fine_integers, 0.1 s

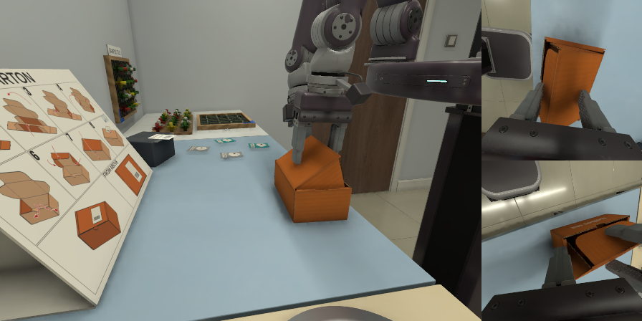R 389 -3 71, 8 41 -91, 6 91 42, 0. L 409 88 96, 5 -4 -100, 99 -9 6, 60. Base. Camera 629 529 258, -16 -93 -34, -99 17 -2
38912,-284,7124,1167,30027,6521,0,40866,8796,9576,22666,20763,183,6026,0,0,0

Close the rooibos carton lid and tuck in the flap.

38880,-272,6611,1180,30043,6359,0,40902,8832,9357,22670,20749,170,6006,3,11,2
